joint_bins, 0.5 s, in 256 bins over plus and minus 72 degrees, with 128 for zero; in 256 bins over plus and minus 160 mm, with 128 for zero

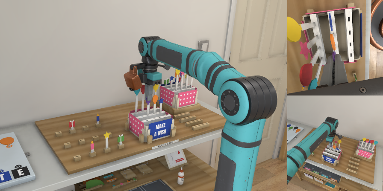R joints 29 -6 97 0 89 -102, 526 -262 185, 0 0 -100, -95 31 0, 2. Base. Camera -136 785 654, 51 -78 -35, -83 -56 4

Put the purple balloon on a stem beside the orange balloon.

128 128 128 128 128 128 47 128 128 128
